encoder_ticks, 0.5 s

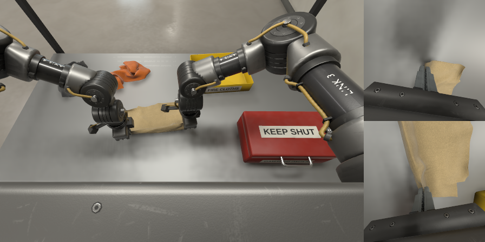R joints 85 0 -117 97 -63 -17 85, 458 -20 45, 14 3 -99, 97 18 14, 3. L joints 87 29 -126 121 -60 -28 -82, 413 228 45, 14 3 -99, 97 18 14, 3. Torso joints 798. Base. Head 0 61. Camera 116 0 676, 48 0 -87, 0 -100 0
3010,2051,719,3148,1330,1859,3017,3,3042,2374,619,3422,1370,1730,1114,3,798,0,0,2048,2049,2742

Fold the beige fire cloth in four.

2983,2049,700,3170,1341,1799,3037,0,2986,2374,637,3431,1349,1657,1129,0,798,0,0,2048,2048,2742
